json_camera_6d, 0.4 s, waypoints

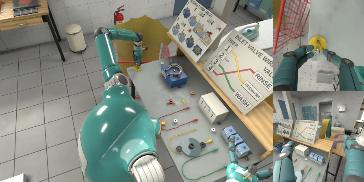R 396 205 639, 66 -52 53, 75 47 -47, 126, tips 0 -75 146, 12 74 147, -12 74 147. L 9 -220 1487, 0 65 76, 44 68 -59, 24, tips 0 20 145, 12 -21 147, -12 -21 147. Base. Camera 1050, -1 -65 -76
{"right": {"position": [0.396, 0.205, 0.639], "rotation": [0.007, -0.708, -0.707, 0.747, 0.474, -0.467], "gripper": 0.126, "thumb": [0.000, -0.075, 0.146], "index": [0.012, 0.074, 0.147], "middle": [-0.012, 0.074, 0.147]}, "left": {"position": [0.009, -0.220, 1.487], "rotation": [0.900, -0.329, 0.286, 0.435, 0.681, -0.588], "gripper": 0.024, "thumb": [0.000, 0.020, 0.145], "index": [0.012, -0.021, 0.147], "middle": [-0.012, -0.021, 0.147]}, "base": [0.000, 0.000, 0.000]}

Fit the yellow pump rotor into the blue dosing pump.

{"right": {"position": [0.396, 0.205, 0.638], "rotation": [0.009, -0.705, -0.709, 0.748, 0.475, -0.463], "gripper": 0.126, "thumb": [0.000, -0.075, 0.146], "index": [0.012, 0.074, 0.147], "middle": [-0.012, 0.074, 0.147]}, "left": {"position": [0.009, -0.216, 1.492], "rotation": [0.901, -0.328, 0.284, 0.434, 0.683, -0.588], "gripper": 0.018, "thumb": [0.000, 0.020, 0.146], "index": [0.012, -0.018, 0.147], "middle": [-0.012, -0.018, 0.147]}, "base": [0.000, 0.000, 0.000]}
